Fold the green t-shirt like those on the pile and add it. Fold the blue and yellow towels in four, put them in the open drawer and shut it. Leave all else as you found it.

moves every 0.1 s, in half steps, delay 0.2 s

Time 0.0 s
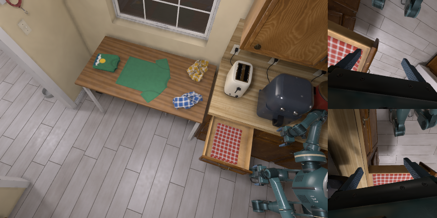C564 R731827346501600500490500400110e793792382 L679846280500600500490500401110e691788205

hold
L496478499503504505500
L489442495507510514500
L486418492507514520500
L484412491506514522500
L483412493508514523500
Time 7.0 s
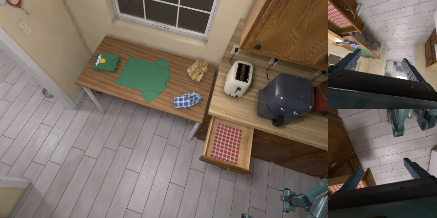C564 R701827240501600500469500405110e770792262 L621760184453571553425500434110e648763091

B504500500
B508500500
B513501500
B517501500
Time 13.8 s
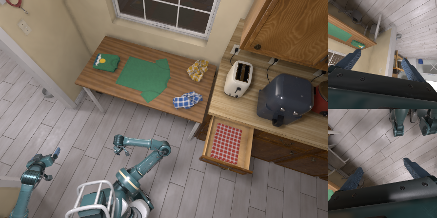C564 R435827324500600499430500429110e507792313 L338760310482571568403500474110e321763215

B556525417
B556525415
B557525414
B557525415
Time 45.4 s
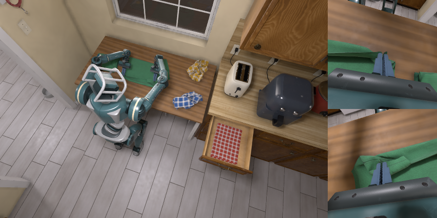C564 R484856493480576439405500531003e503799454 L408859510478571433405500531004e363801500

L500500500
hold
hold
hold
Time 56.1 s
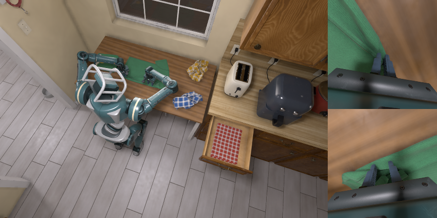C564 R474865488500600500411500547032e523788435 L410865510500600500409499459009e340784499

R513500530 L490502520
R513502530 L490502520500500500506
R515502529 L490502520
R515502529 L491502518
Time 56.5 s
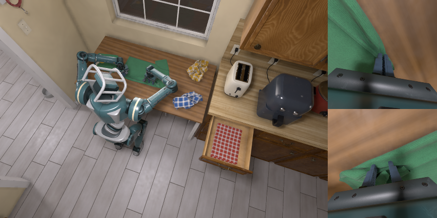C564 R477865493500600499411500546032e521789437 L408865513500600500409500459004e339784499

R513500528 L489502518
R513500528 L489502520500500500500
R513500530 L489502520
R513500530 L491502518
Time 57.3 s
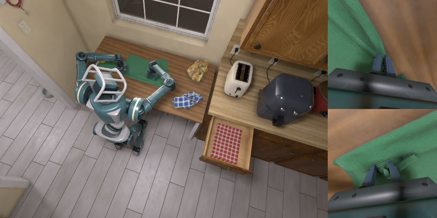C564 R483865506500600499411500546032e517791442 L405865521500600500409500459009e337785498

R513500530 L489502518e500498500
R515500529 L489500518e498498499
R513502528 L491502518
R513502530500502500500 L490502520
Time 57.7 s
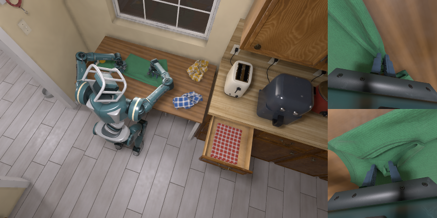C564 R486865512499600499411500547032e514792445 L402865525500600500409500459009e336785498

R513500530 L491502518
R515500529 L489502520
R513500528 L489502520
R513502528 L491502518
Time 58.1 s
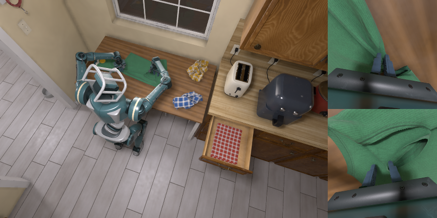C564 R489865519499600499412500547032e509794449 L400865530500600500409500459009e336786498

R513502528 L491502518
R513502528 L491502516
R509500519 L493502512
hold
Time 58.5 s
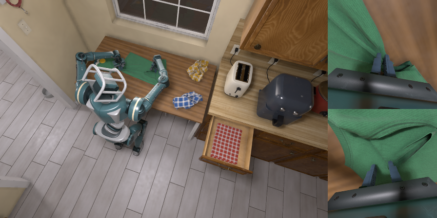C564 R491865525499600499412500547032e504796453 L399865533500600500409500459009e336787498

hold
hold
R499470498501504498500 L503474503500492500500
R497440497501510498500 L507444506500484500509
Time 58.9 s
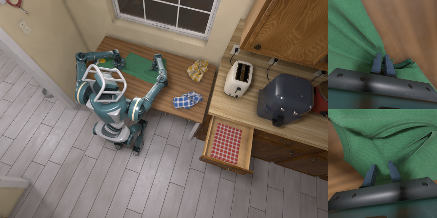C564 R492865526499600499412500547032e503796453 L398865534500600500409500459009e336787498

R497426495502512501500 L509428505502480501500
R495430495500512500500 L511428505502478501508
R495432495500512500500 L511428505500478500500
R493430496500512500500e500460494 L511430507500480500504
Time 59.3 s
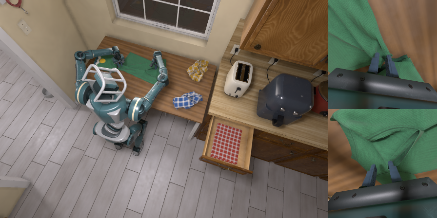C564 R491852525500600500416500554032e505789452 L400852535500600500415500447023e336781498

R495430495500510500500e498458493 L511430505500480500500e512464493
R495434495500510500500 L509434505500480500500e512466493
R497460497 L505460503e507480496
L503486503
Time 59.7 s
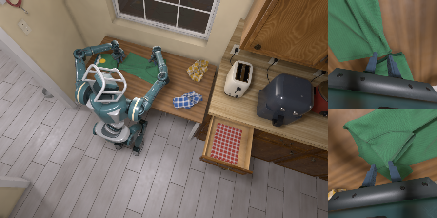C564 R490837524500600500420500561032e505781450 L402837536500600500425500434027e338774496

hold
L500502500500500500500
hold
R500500500
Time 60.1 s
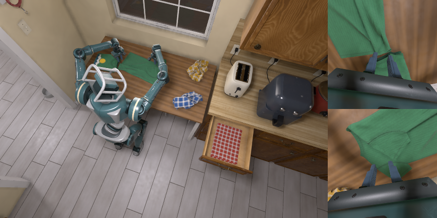C564 R490835524500600500421500561032e505780450 L402835537500600500426500433027e339773496

R500500500500502500503 L500500500500500500503
R501504496500514500500 L508506500500494500500
R502512492500526500500 L520512503498488499500
R505516489500534500500 L528516503498486499500
R503516488498536499500 L530514504500484500500
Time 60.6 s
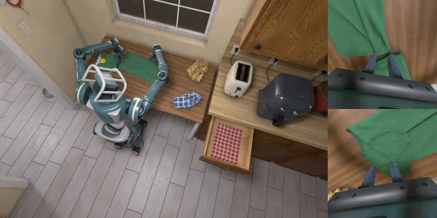C564 R490836524500600500425500566035e506780450 L403836537500600500427500431030e340774497

R501514488498536499500 L528514503499484502500
R501516490500536500504 L528516503499484502503
R505518491500536500500 L528516503500484500500
R503516488498536499505 L528514503500484500504
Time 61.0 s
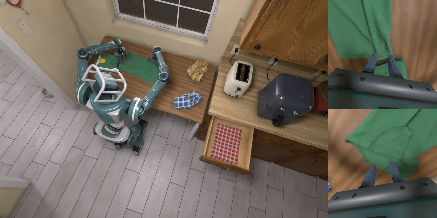C564 R491839521501600500449501586036e508780448 L410840538499600499437499422030e347775498

R503514488498536499500 L528514505498484499500
R503514488500536500500 L528516503498484499500
R503516488499536502500 L528514503500486500500
R501516488499536502504 L528514503500486500503
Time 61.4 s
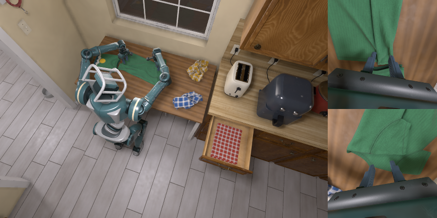C564 R491842519501600499470502595041e510781447 L416843538499600498446498416034e354778499

R503516490500536500500 L528516503500484500500
R503514490500536500500 L528516503499484502500
R503514488498536499500 L528514503499484502500
R503516488498536499503 L528514503500484500503
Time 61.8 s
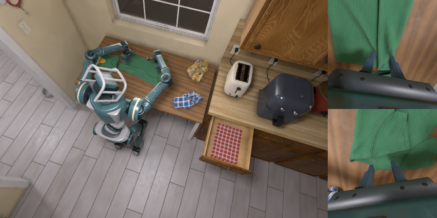C564 R492846516500600498497502600045e512782445 L422846539499600498456498410037e361780499

R503516490500536500500 L528516503500484500500
R503516490500536500500e506496493 L528516503498486499500
R502524492500524500500 L518526503498490499500
R501536498 L506536502
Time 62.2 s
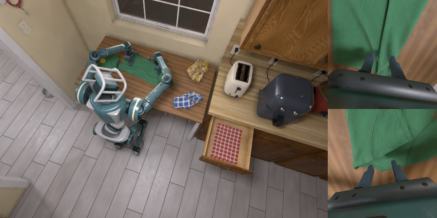C564 R492849514500600498524502597048e514782444 L428849540499600497467497406040e368783498

R500544500 L500544500
R500546500 L500546500
R500544500500500500500 L500544500
R500542500 L500542500
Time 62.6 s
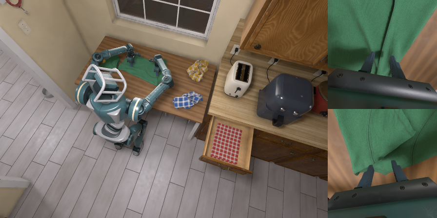C564 R493857513500600498531502595048e514786444 L429857540499600496470496405040e370788498

R500530500 L499530502
hold
L500500500
hold
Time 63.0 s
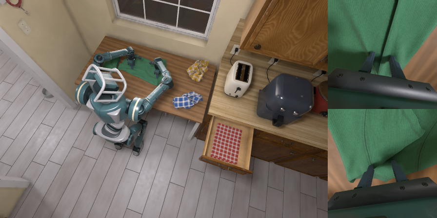C564 R493865513500600497531503595048e514789445 L429865540499600496470496405040e370792499

L500500500
R500500500500500500503
R501502502500500500503 L500502500502500501500
R502506507 L500508500
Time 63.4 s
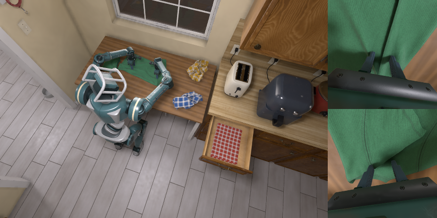C564 R493865513500600498531502595051e514789445 L430865540499600497470497405040e370792499

R500508506 L499508502
R499504504
hold
L501500498
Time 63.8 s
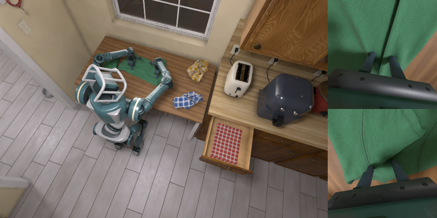C564 R493866514500600498531502595051e513790446 L429866540499600497470497405040e370792499

hold
R500502500 L500502500
R500506500 L500506500
R500508500 L500508500
R500508500 L500508500
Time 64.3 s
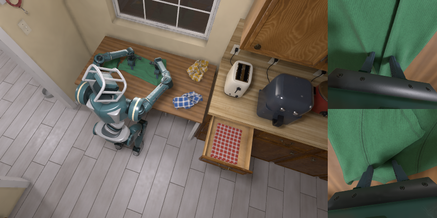C564 R493866514500600498531502595051e513790446 L429866540499600497470497405040e370792499

R500508500 L500508500
R500510500500500500497 L500510500
R500510500499500502509
R500510500
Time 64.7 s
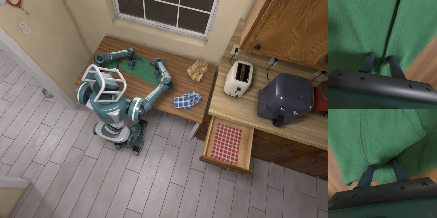C564 R493867514499600498531502595049e513791446 L429867540499600498470497405040e371793499

R502510501500500500500
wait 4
R500508500498500499500 L500508500499502502500
L500508500497502503500
R500508500498500499500
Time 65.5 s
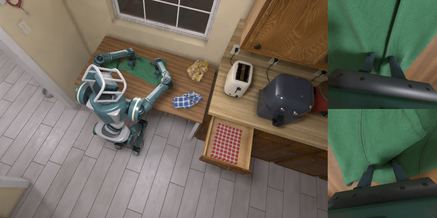C564 R493867514499600497531503595050e512791446 L429867540499600497469497405040e371793498

R501508498498500499505 L501508498498500499503
hold
R499508496500500500505 L499508498500500500503
R500508494
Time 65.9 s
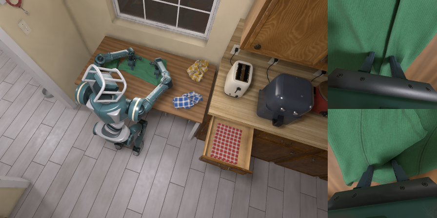C564 R493867514499600496531504595054e512791447 L429867540499600496469496405043e371793498

R500508492500500500506 L499508496499500502503
R498508491 L497508495
R500510494500500500505 L497508495500500500503
R500508492 L497508495
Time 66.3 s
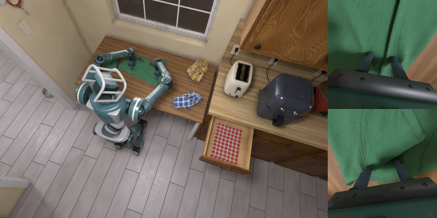C564 R492867513499600497531503595064e513791446 L429867539498600497469497405049e371793499

R500508492498500499506 L499508496498500501504
R500510492 L499508496
R500510494501500498505 L497508495500502500503
R498508491
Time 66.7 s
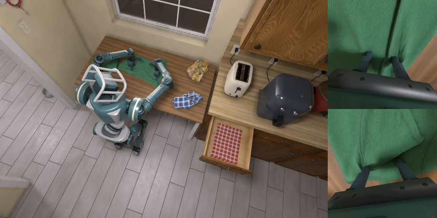C564 R492867512499600497531503595075e514791445 L429867539498600497469497405055e370792499

R498510491498500499506 L499508496500500500503
R500510492 L499508496
R500510492500500500505 L499508496498500501503
R498510491 L497508495
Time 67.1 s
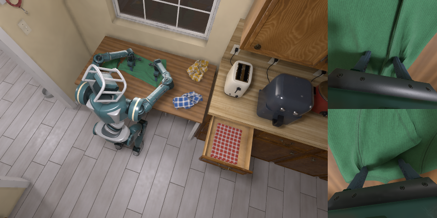C564 R492867511500600498531502595085e515790444 L429867538499600498469498405061e368792499

R500510492500500500506 L497508495500500500503
R500510492 L498508493
R500510492498500499505 L499508496498500501504
R500510492 L499508496498500501500
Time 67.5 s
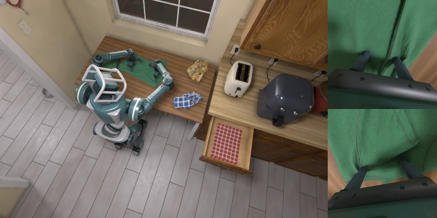C564 R491867510499600498531502595094e516790443 L429867537499600498469498405066e368791499

R500510492501500498506 L499508496500500500503
R498510491 L497508495
R500510492500500500505 L499508496498500501503
R500510492 L497508495
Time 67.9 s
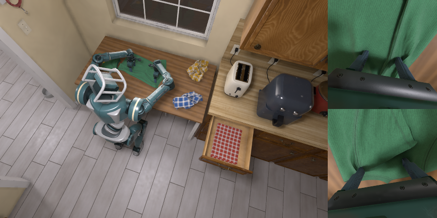C564 R491867509500600498531502595105e516789443 L428867536499600498469498405073e367791499

R500510492
L499508498
hold
hold
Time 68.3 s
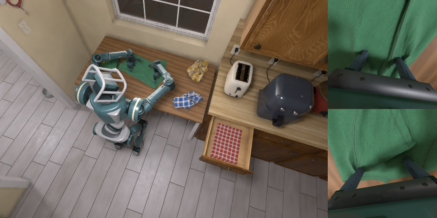C564 R490867508499600498531502595109e517789442 L428867536499600498469498405076e367791499

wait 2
R501510496 L499508496
R502508492499498498500 L499508489
R503508488 L498508483500498500500
R504508485500496500500 L497508479
R503508482500496500500 L496506476498498501500
